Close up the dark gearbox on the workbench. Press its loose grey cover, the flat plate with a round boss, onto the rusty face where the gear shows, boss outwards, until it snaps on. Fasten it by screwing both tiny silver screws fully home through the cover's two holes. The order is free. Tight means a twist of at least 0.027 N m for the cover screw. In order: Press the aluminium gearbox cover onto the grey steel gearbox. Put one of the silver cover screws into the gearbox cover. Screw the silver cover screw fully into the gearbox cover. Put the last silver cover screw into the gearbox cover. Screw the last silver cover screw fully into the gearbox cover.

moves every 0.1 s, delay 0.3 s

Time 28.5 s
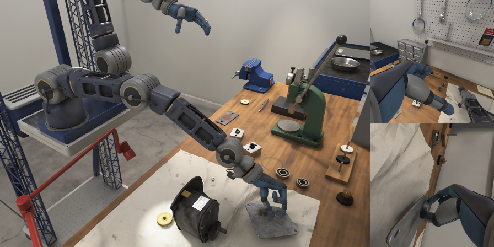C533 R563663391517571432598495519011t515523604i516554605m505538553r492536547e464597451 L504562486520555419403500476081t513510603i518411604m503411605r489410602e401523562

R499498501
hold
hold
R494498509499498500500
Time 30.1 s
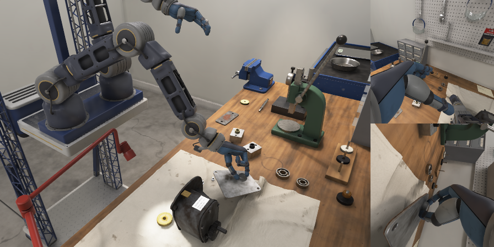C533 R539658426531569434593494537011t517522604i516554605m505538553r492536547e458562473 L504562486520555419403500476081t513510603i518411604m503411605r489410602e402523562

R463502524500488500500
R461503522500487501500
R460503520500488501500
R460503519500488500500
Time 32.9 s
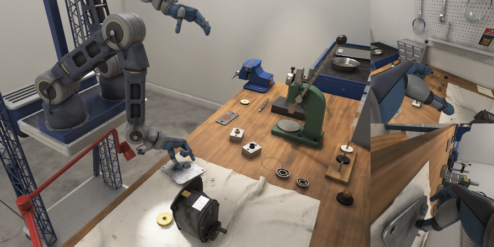C533 R499669452555569453569494572035t513505604i513568606m505536562r492534555e452556467 L504562486520555419403500476081t513510603i518411604m503411605r489410602e402523562

R500488500509506507500t499500500i499504500m500500501
R500492500506504504500t499491501i499513501r500500502
R500496500i499512501
hold
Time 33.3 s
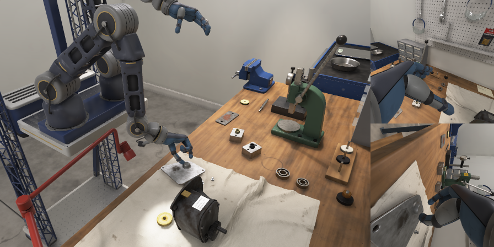C533 R499664452545578457575492566016t513518604i513558604m505536561r492534554e446549467 L504562486520555419403500476081t513510603i518411604m503411605r489410602e402523562

Rt500497500
hold
Rt500498500i500503501m500500502
Rt500493500i502508501m499502515r500498508
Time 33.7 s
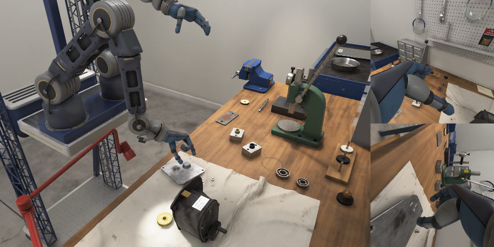C533 R499663452544579458576492565031t512509605i513569605m505536562r492534556e445548467 L504562486520555419403500476081t513510603i518411604m503411605r489410602e402523562

Rt500486500i503512501m498519535r499506529
Rt500484499i505516499m498538539r498527545
Rt500486498m499546529r498551538
Ri502507498m500535511r499548520
Ri501503499m500521501
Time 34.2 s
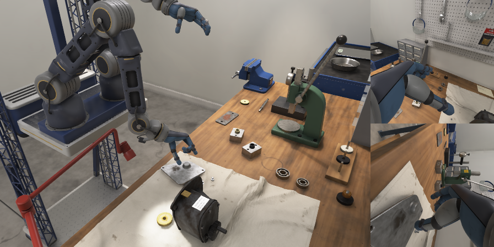C533 R499663452544579458576492565056t512497605i515582606m504550594r491537583e446548467 L504562486520555419403500476081t513510603i518411604m503411605r489410602e402523562

Rm500511499r500513499
Rt500502501i500499501m500503500r500506499
R499499500501501501500t500501500i500501500m500501500r500504499
R499499500503502502500t500503501i500499500m500499500r500501499
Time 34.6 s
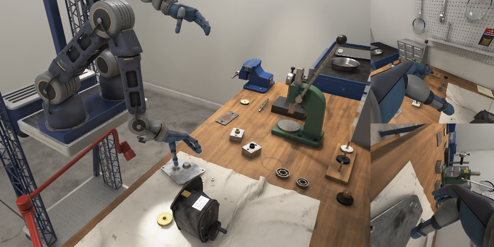C533 R499663452544579458576492565081t512490603i518588605m503587605r490585603e446548467 L504562486520555419403500476081t513510603i518411604m503411605r489410602e402523562

R500499500505504504500t500507502i500498501r500499500
R500499500507505505500t500516503i500492502m500497500r500496500
R500498500509506506500t500501500i500497501m500499500
R500498500509506506500t500507501i500493501m500496500r500495500
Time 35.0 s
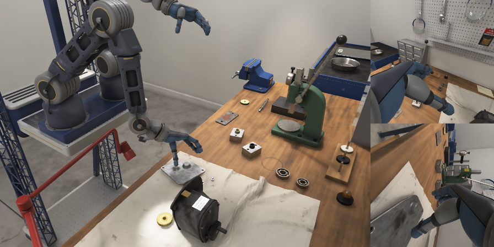C533 R499663452540583460578492562081t512493604i518587605m503588605r490588602e445548467 L504562486520555419403500476081t513510603i518411604m503411605r489410602e402523562

R500498499509506506500t500497498i500499499m500495500
R501499500509506506500t500504500i500499500m500498500r500496500
R501499499509507506500t501511500i500496500m500496500r500496500
R500498500509507506500t500501500i500499500m500499500r500495500
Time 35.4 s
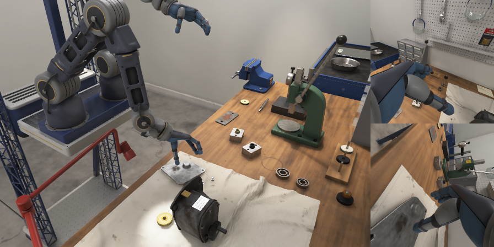C533 R499663452529591469584491553069t512500606i517580606m503584605r490582602e442546464 L504562486520555419403500476081t513510603i518411604m503411605r489410602e402523562

R500498500508506506500t500506500i500496500m500496500
R500499499508506506500t500498499i500499499m500495500r500496500
R500500499509506506500r500496500e495501488
R500500500509506506500t500500499i500498499m500495500r500496500
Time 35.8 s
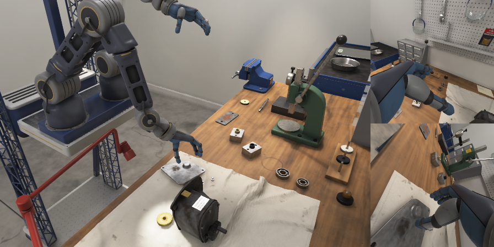C533 R499663452517596479590493543062t513505605i517578606m503581605r490578602e439545460 L504562486520555419403500476081t513510603i518411604m503411605r489410602e402523562

R500499500509506506500t500502500i500496500m500495500r500496500
R500499499509506506500t500504500i500495500m500495500r500496500
R500499499508505505500i500495500m500495500
R500499500506504504500t500506500m500499500
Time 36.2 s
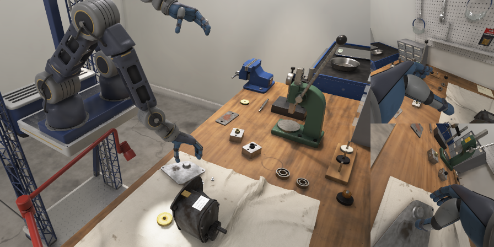C533 R499664452507599491594497534056t513506605i517575605m504575605r490573602e436546454 L504562486520555419403500476081t513510603i518411604m503411605r489410602e402522562

Rt500499500i500499500
R499499500501501501500t500510499i500494500m500497500
Rt500499500i500499500m500498500
hold
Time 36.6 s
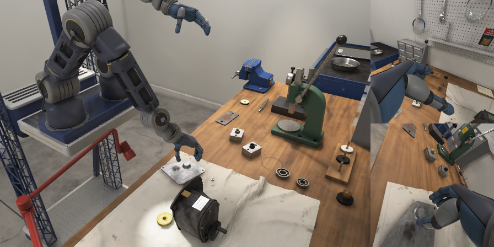C533 R499664451500600500596500528048t513510605i517570605m504571605r490570602e433547447 L504562486520555419403500476081t513510603i518411604m503411605r489410602e402522562

Rt500497500i501500500m500498500r500498500
R499501501500503500500i500499500
R499504500500507500500r500499500
R499507499500510499500t500504500i500498500r500497500
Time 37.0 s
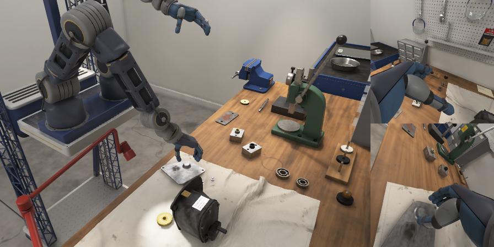C533 R499664451500600500596500528046t513510605i518569605m504569605r490570602e433548447 L504562486520555419403500476081t513510603i518411604m503411605r489410602e402522562

R499507498500511499500t501513498i500493499m500496499r500496500
R499506498500508500500t500505500i500497500m500498500
R499505499500504500500t501513498i500492499m500494499
R499505500t499496501i500501501m500499501
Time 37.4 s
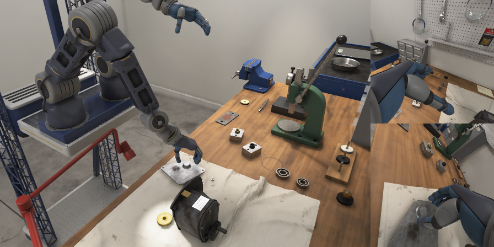C533 R499666451500600500599500515040t513514604i518566605m504567605r490567602e438548453 L504562486520555419403500476081t513510603i518411604m503411605r489410602e402522562

R499505501m500499500
Rt499492501
R499501500t500496500
Rt500501500i500498500m500499500r500499500
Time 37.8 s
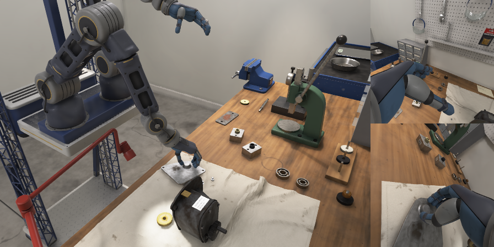C533 R499669450500600500599500511033t513518604i518563605m504564605r490565602e440549454 L504562486520555419403500476081t513510603i518411604m503411605r489410602e402522562

Rt500513500i500488500m500488500r500488500
R500499501t500512500
Rt500510500i500493499r500489500
Rt500500499i500497499m500498500r500494500
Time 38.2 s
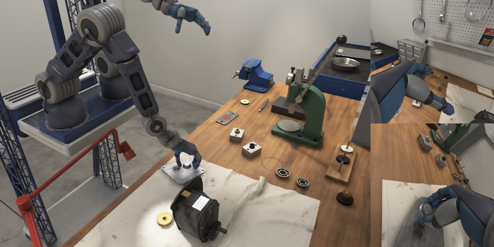C533 R499670450500600500599500511032t513517605i518561606m504562605r490563602e440549454 L504562486520555419403500476081t513510603i518411604m503411605r489410602e402522562

Rt501511496i500492497m500498498r500495500
Rt503522492i499486496m500495498
Rt504529488i499483494m500493497
Rt503527489
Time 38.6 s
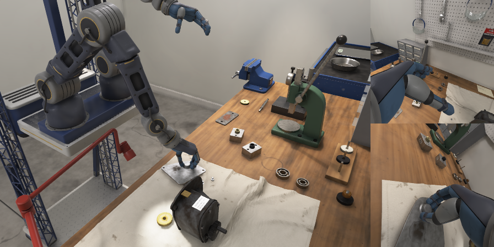C533 R499670450500600500599500511020t512522605i518555605m504555605r490551602e441549454 L504562486520555419403500476081t513510603i518411604m503411605r489410602e402522562

Ri499482494m500492497r500499500
Rt503525490
Ri499481493
Rm501491497
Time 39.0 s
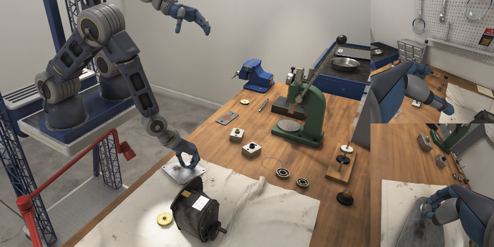C533 R499670450500600500599500511017t513525604i518555606m503555605r490549602e441549454 L504562486520555419403500476081t513510603i518411604m503411605r489410602e402522562

hold
hold
R499495500
R498491500499501500500
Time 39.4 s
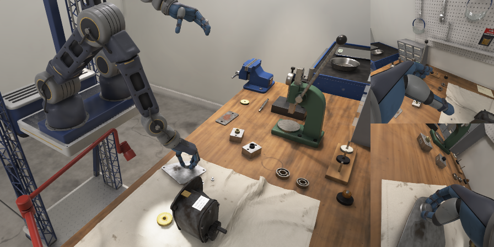C533 R499670450500600500599500511017t512525604i519554606m503554605r490548602e441549454 L504562486520555419403500476081t513510603i518411604m503411605r489410602e402522562

R498488500
R499486500
R499484500
R499485501
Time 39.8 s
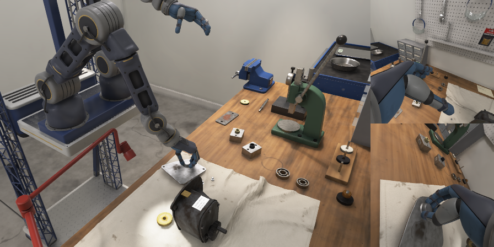C533 R499667450500600500599500510017t512525604i520554606m503555606r490548602e439547455 L504562486520555419403500476081t513510603i518411604m503411605r489410602e402523562

R499490501
hold
hold
hold
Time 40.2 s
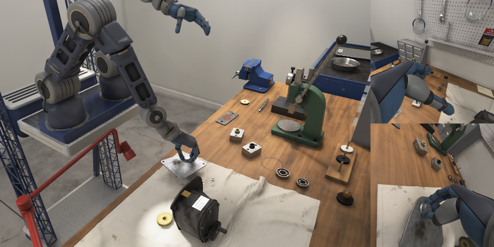C533 R499661450500600500599500510017t512525604i520554606m503555606r490548602e435544455 L504562486520555419403500476081t513510603i518411604m503411605r489410602e402522562

R501494497498496500500 Lt500495501i500503501m500502500r500502500
R502488494496493500500 Lt500483504i500510503m500505501r500505500
R502485493496492500500 Lt500493502i500504501m500502500
R502486493496492500500t505525490m501491496 Lt501473502i499516502m500510500
R502486493495492500500e485500484 Lt500498500i500499500m500501500
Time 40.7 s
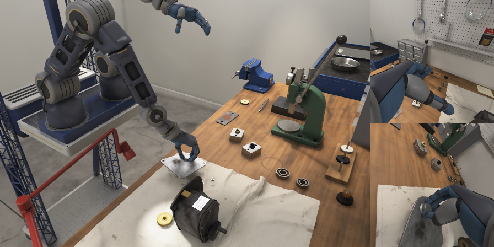C533 R499660449500600498599500514017t512525604i520554606m503555606r490548602e432543452 L504562486520555419403500476081t513508604i518412605m503411605r489411602e402522562

R503484492495491499500 Lt500507498i500494498m500501500r500502500
R503482490494490499500 Lt500505499i500493499m500502500
R502482491494490500500 Lt501482499i500508501m500509500
R503480490493488500500 Lt500503499i500498499m500503500r500503500
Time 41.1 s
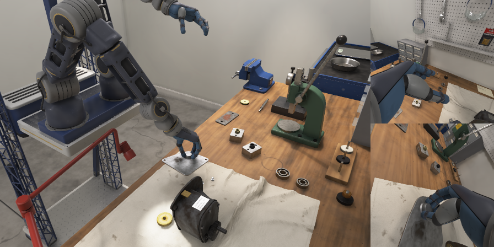C533 R500654446501600491597501526017t513525604i520554606m504555605r490548602e426543446 L504562486520555419403500476057t513491607i517424608m503418606r489415602e402522562

R503477487492486500500
R503475486491485500500 L500502497501501501500t499512498i500495497m500499499r500505500
R503476485491485500500 L502508492503502503500i500500499r500503500
R501478483491485500500 L504516485505504507500t500498499i500502499m500504499r500505500
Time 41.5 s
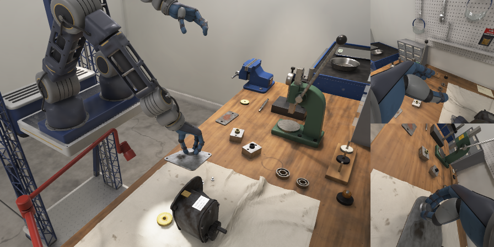C533 R502646440504598482591504542017t513525604i520554606m504554605r490548602e427538456 L504562486520555419403500476055t513491606i517423607m503422606r490418602e402522562

R499480482491485500500 L506523478506507510500t500499500i500502500m500501500r500503500
R498482482491485500500 L507526474506509511500t501484500i500509501m500505500r500504500
R498485483491485500500 L507527473506510511500t500497500i500505500r500503500
R496486482491485499500 L507528473505511510500t500497500i500504500m500505501r500505500
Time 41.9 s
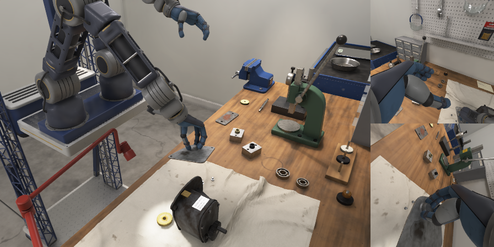C533 R504636433510595470579511561017t513525604i520554606m504554605r490548602e426536459 L505567481512561421402493480064t513498604i517421605m503423605r490422602e411520558

R495487482492484499500 L506528473503512510500i500502499m500503500
R495488482492484500500 L505528473502513509500t500498500i500504500m500504500r500505500
R494490481491485500500 L506527473500513508500t500497500i500502500m500501500r500503500
R493491480491485500500 L506527473498513508500t501481498i500510500m500506500r500504500
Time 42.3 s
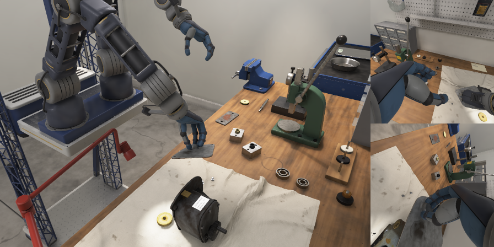C533 R503630424518590461563520575017t513525604i520554606m504554605r490548602e424536457 L508580469489567427403478495053t513492605i517427606m504427605r490427602e426519546

R492490480491485500500e494502490 L505528473496513507500t500497500i500504500m500504500
R492490480491485500500 L505528473495513506500t500498500i500505500m500505500r500504500
R492491480491485499500 L504528473493513505500t500497500i500504500
R492494481491485499500t505525490i497481492m500491495 L503528473491512504500t501481495i500511498m500505499r500505500
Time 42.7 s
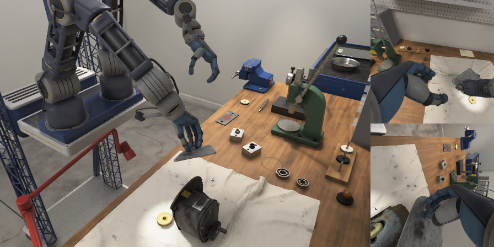C533 R501626415528585455544530585017t513525604i520554606m504554605r490548602e422536454 L510592457466564431407466514039t513484604i517433605m504431605r490431602e437523526

R490496481491485500500e500502496 L503528473490511503500t500493499i500505500m500502500
R489498483492485500500e502502498 L502528472489509501500t501481494i500512497m500508498r500505500
R489500485492485500500e502501498 L501528472488507499500t499503501i500500501m500501500
R487503485491485500500e500501497 L500528473487505497500t499509502i500497500m500503500
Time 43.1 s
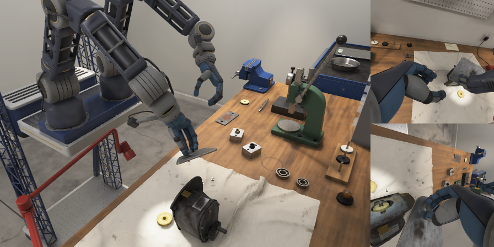C533 R498623406540578452524542588017t514524604i519554606m504554605r490548602e420537451 L512605444448553433415462536024t513475603i517441605m504436605r490436602e452531513

R485505486491485499500t501526490i499481493m500493497e498502496 L499528473487503496500m500500501
R484506486491485499500e499502496 L498528473487501494500i500497501e517527476
R485506486491484500500e499502495 L497527472487498492500t500503501
R487506488492486500500 L496527472488496490500
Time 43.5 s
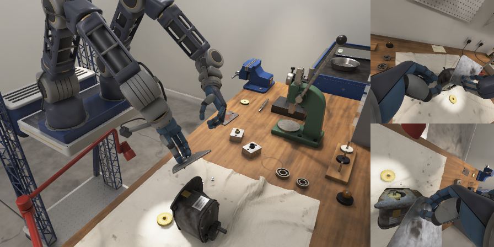C533 R493624399551572453503553585017t516524604i518554606m504553604r490548602e420537450 L512617432442541430418472550022t513475603i517442605m504440605r490440602e463542504

R489505490494490500500 L496527472489494489500
R493502494496494500500t501526490 L496523476492493489500
L496517482495493491500
L497510489497495495500
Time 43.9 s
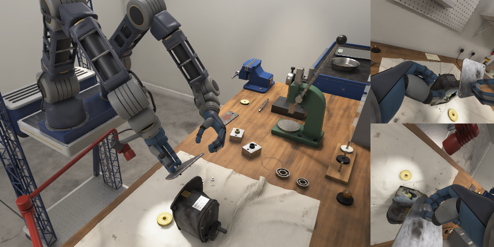C533 R488627393561566457486563576017t515524604i519554606m503553604r490548602e419538448 L512630419449535421414492551028t512481605i517441606m504440605r490440602e468553493

L498503496499498498500
hold
L500499501
hold
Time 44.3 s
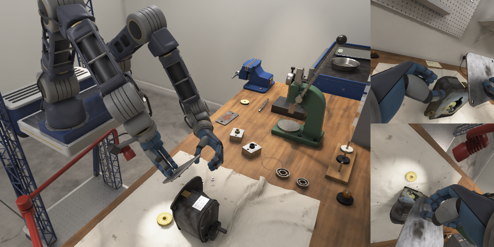C533 R487627392563565457483565574017t513524604i519554606m503554604r490548602e419538448 L511637411460534415410504544028t512481605i517441606m504440605r490440602e467559487

L497500497m500501501r500501500
L492502491
L489505486499500500500t500499500i500501500m500501500
L489506485r500501500
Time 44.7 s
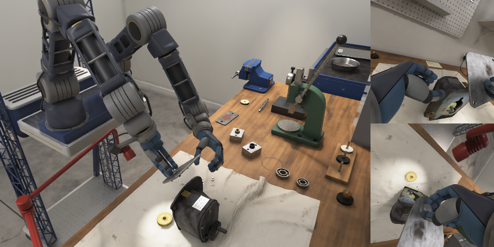C533 R487627392562565457483565574017t513524604i519554606m503554604r490548602e419538448 L511637411460534415410505544028t512481605i517441606m504440605r490440602e466559487

L490505486m500501500
L491504488t500499500m500501500
L492504490
L493503492
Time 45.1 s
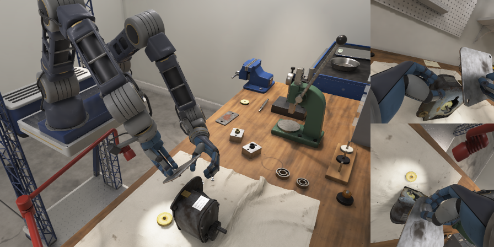C533 R487627392562565457483565574017t513524604i519554606m503554604r490548602e419538448 L507639405460533415410505544026t512480605i517442606m504441605r490441602e465561483

L495501495
hold
hold
Lt500494500i501507500m500505500r500505500
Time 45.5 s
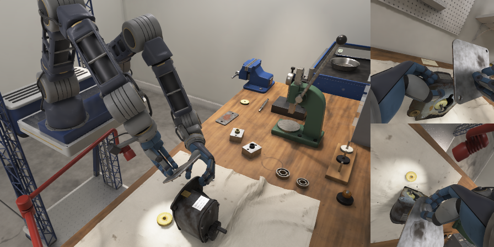C533 R487627392562565457483565574017t513524604i519554606m503554604r490548602e419538448 L504641400460533415410505544025t513480605i517442606m504442605r490441602e463563481

Ri497480492m501491497
Li500507500m500505500
Lt500495500i500507500m500505500r500505500
Rt503526489i501482493 Lt500495500i500507500m500505500r500505500
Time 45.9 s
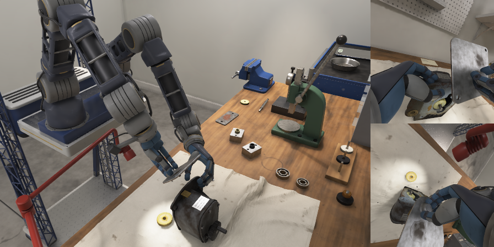C533 R487627392562565457483565574017t513524604i518554606m503554605r490548602e419538448 L504641400460533415410505544018t513476605i518446606m504445605r490445602e463563481

Lt500495500i500507500m500505500
Lt500495500i500507499m500506500r500505500
Lt500495500i500504499m500506500r500505500
Rt501526489m501492496 Lt500499500m500506500r500505500
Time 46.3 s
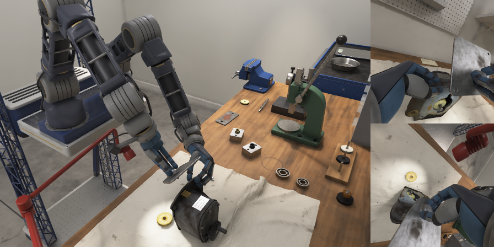C533 R487627392562565457483565574017t514524604i515554605m503553605r490548602e419538448 L504641400460533415410505544006t513470605i518453606m504451606r490450602e463563481

Lt501490496i499508497m500502498r500509500
Lt503475488i498516493m500505496r500505499
Lt505463477i497523488m500509493r501506497
Rt500526490m501492497 Lt506462475i497524487m501511494r502509496
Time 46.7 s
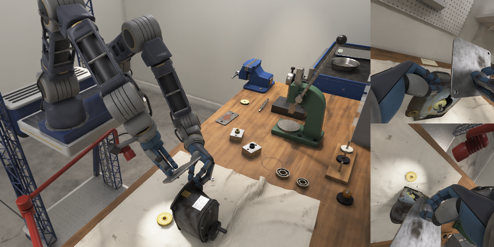C533 R487627392562565457483565574017t514524604i516554606m504554605r490548602e419538448 L504641400460533415410505544001t513469605i518456606m504455606r490455603e463563481

Lm501511494r502509496
Li498519489m501512493
Lr501510495
L500500501501500501500
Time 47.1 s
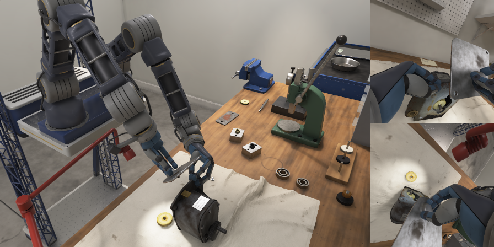C533 R487627392562565457483565574018t512524604i516554605m504554605r490548602e419538448 L504641400460533415410505544000t512466604i518460604m505454605r490454604e463563481

L501500500
L503499499502500503500
Rt505526490i500483494 L505498498503500504500i498517490
L507496497504500505500
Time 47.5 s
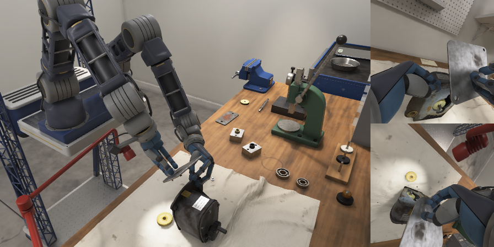C533 R487627392562565457483565574018t510524604i516554605m504555605r490548602e419538448 L504641400460533415411505544000t511467604i517461604m501455605r489455603e463563481

L508495495504499506500
L509493494505499507500t509463476i498515491r502511495
L509492492506500508500
L511491491506500509500
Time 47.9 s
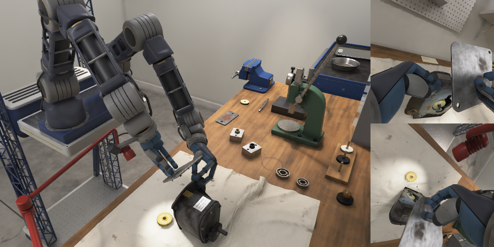C533 R487627392562565457483565574018t511524604i516554605m504555605r490548602e419538448 L506640399457535416410497544000t510467604i517462604m501455605r489454603e465562483

L513492491506499510500
L513493491506499510500t510463476i498515492r503512494
L513494491506500511500
L514495491507499511500
